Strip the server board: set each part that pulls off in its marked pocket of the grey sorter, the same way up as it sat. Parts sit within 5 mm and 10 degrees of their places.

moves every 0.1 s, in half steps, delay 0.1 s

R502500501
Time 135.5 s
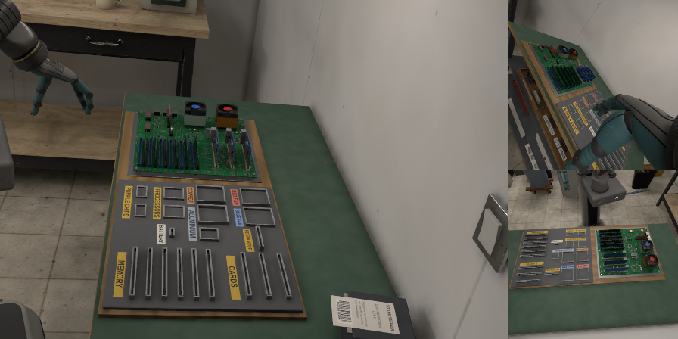C530 R420638528500600500591500542081t513490603i518589604m503590605e327596547

B502496497
B506487489
B511475478
B515462468
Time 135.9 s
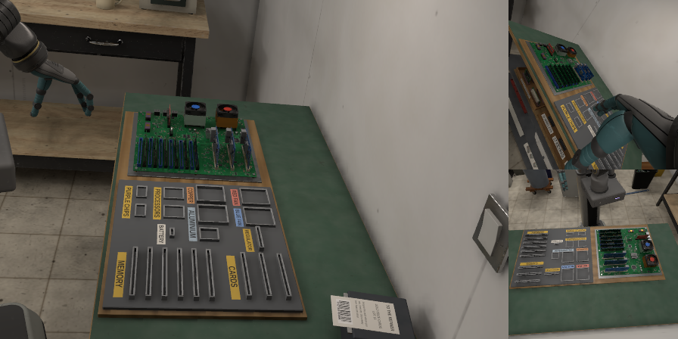C530 R422638524500600500592500540081t513490603i518589604m503590605e329596545

B519452459
B522444453
B524441450
B524440449
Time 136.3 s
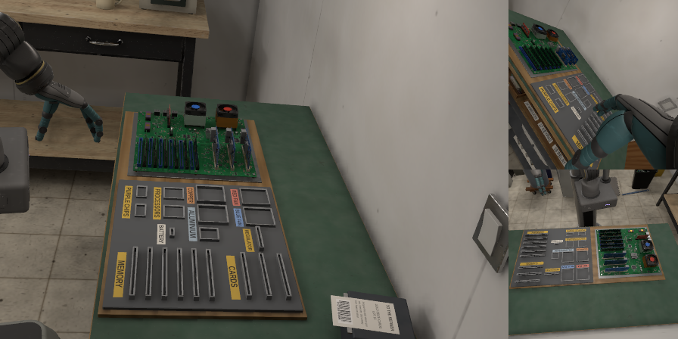C530 R432638498500600500596500529081t513490603i518589604m503590605e341596532

B522443451
B520448456
B517458464
B513469474
